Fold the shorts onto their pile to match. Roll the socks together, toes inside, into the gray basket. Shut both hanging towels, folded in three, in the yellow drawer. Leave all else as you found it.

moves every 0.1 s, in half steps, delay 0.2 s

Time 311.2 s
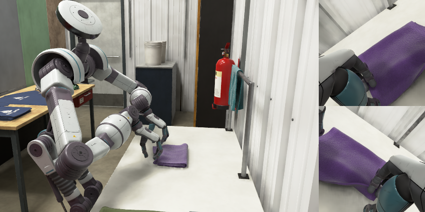C515 R488662603499600500599501488029t521534653i530583655m505583655e419623499 L497662653498600500401498512028t521466653i530418655m506418655e458611772

R517446501498500482500e519488500 L517446496498500482500
R526448500496500483500e522486500 L524448497499500484500
R540444496496500483500e524482501 L538444497498500482500
R553444494498500482500e524482501 L549442495498500482500
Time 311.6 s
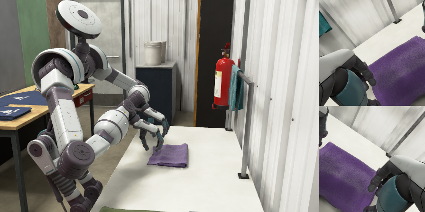C515 R491651604512599499599488488034t521531653i530585655m505585655e421622499 L499651652512599498401512512033t521469653i530415655m506415655e459609772

R566444491498500482500e529482501 L559442493497500481500
R575442490497500481500e530480502 L570440491499500479500
R580438491498500478500e530478502 L576436492498500478500
R582436490498500478500e530478502 L577436491498500478500
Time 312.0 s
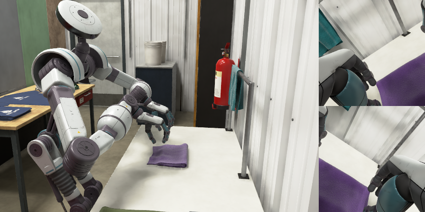C515 R501640603524597497596476488034t521531653i530585655m505585655e426618499 L509639651524597497404524512033t521469653i530415655m506415655e462605772

R579436490498500478500e530478502 L573436491498500478500
R576432492498500478500e527478502 L573434491498500478500
R573434491498500478500e525478503 L570434491496500479500
R570438491499500479500e524480504 L567438493497500481500
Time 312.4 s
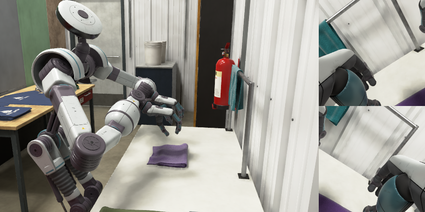C515 R518627601537593495592462489034t521531653i530585655m505585655e433613500 L525626649538592496408538511033t521469653i530415655m506415655e467602769

R566444491498500482500e523482502 L562446493498500482500
R561444492498500482500e521484503 L562446493498500482500
R556448495498500482500e519486504 L557450492496500483500
R552456493499500484500e517488504 L551456494498500485500
